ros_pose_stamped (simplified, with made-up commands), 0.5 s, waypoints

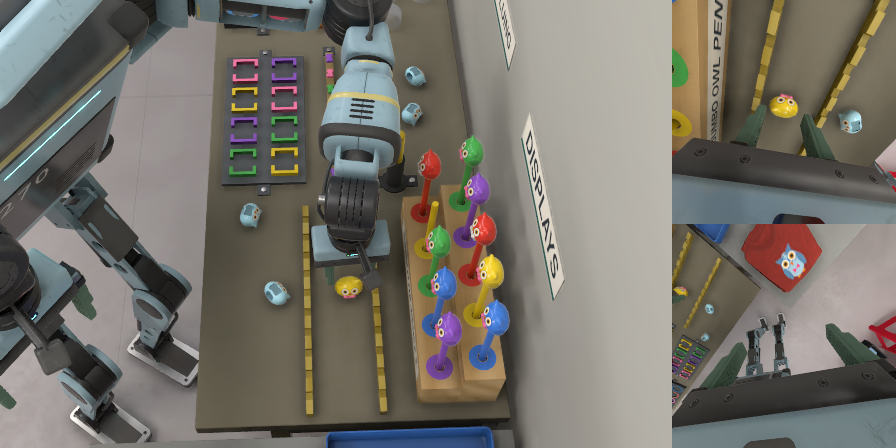R 370 -224 397, 0 0 -100, 0 -100 0, 110. L 489 187 55, 0 0 -100, -76 -65 0, 49. Camera 810 -339 1206, -29 44 -85, 83 56 0
right_pose: {position: {x: 0.3700, y: -0.2236, z: 0.3973}, orientation: {x: -1.000, y: 0.000, z: 0.000, w: 0.001}}
right_gripper: {position: 0.1100}
left_pose: {position: {x: 0.4894, y: 0.1874, z: 0.0553}, orientation: {x: 0.907, y: -0.421, z: 0.000, w: 0.001}}
left_gripper: {position: 0.0490}

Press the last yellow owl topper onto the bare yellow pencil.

right_pose: {position: {x: 0.3701, y: -0.2236, z: 0.3971}, orientation: {x: -1.000, y: 0.001, z: 0.000, w: 0.001}}
left_pose: {position: {x: 0.4898, y: 0.1876, z: 0.0185}, orientation: {x: 0.901, y: -0.435, z: 0.000, w: 0.001}}
